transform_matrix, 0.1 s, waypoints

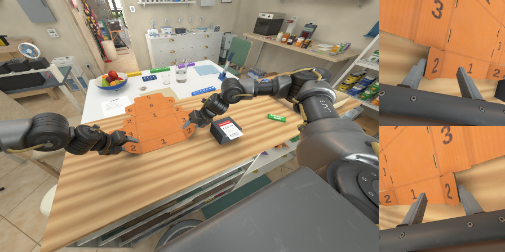R 546 -226 56, 35 45 -82, -3 -87 -49, 60. L 555 79 56, 33 -46 -82, -2 -87 48, 60. Base. Head -24 46. Camera 123 -33 547, 63 -28 -72, -41 -91 0
right matrix: 0.935 -0.026 0.354 0.546 -0.193 -0.874 0.446 -0.226 0.298 -0.485 -0.822 0.056; gripper: 0.060
left matrix: 0.945 -0.022 0.327 0.555 0.140 -0.874 -0.465 0.079 0.296 0.485 -0.823 0.056; gripper: 0.060
base: 0.000 0.000 0.000
head: -0.421 0.804

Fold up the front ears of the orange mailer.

right matrix: 0.874 -0.027 0.485 0.540 -0.277 -0.848 0.452 -0.210 0.399 -0.529 -0.748 0.067; gripper: 0.057
left matrix: 0.889 -0.020 0.458 0.548 0.230 -0.845 -0.483 0.063 0.396 0.534 -0.747 0.069; gripper: 0.057
